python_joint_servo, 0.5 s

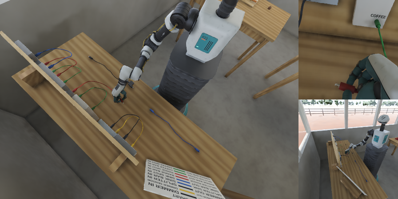R joints -9 26 106 20 -51 49, 444 -333 37, 23 40 -89, 86 -51 -1, 2, tips 18 34 106, 19 58 108, 6 44 63, -10 41 57, -22 41 52. Torso joints 427. Base. Camera 740 -80 1009, -38 -8 -92, -44 89 11
arm.servo_j([-0.158, 0.459, 1.843, 0.355, -0.885, 0.854])
arm.gripper.move(0.002)
arm.move_thumb(0.018, 0.034, 0.106)
arm.move_index(0.019, 0.058, 0.108)
arm.move_middle(0.006, 0.044, 0.063)
arm.move_ring(-0.010, 0.041, 0.057)
arm.move_little(-0.022, 0.041, 0.052)
torso.move(0.427)
base.move(0.000, 0.000, 0.000)

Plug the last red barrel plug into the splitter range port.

arm.servo_j([-0.061, 0.484, 1.930, 0.223, -1.186, 1.193])
arm.gripper.move(0.000)
arm.move_thumb(0.018, 0.037, 0.105)
arm.move_index(0.020, 0.052, 0.105)
arm.move_middle(0.006, 0.045, 0.063)
arm.move_ring(-0.010, 0.043, 0.056)
arm.move_little(-0.021, 0.041, 0.052)
base.move(0.000, 0.000, -0.001)
